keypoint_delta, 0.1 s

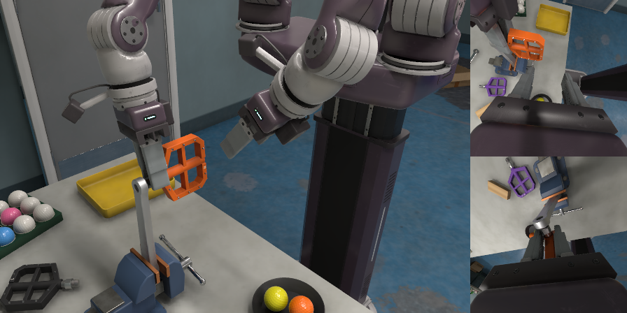R -121 357 543, 17 98 -14, -51 21 83, 24. L 19 300 562, -45 77 46, 72 0 70, 55. Base. Camera 614, 1 51 86, 100 -1 0

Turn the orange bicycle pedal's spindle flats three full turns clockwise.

R483510519519482483547480442 L499500501 B500500500
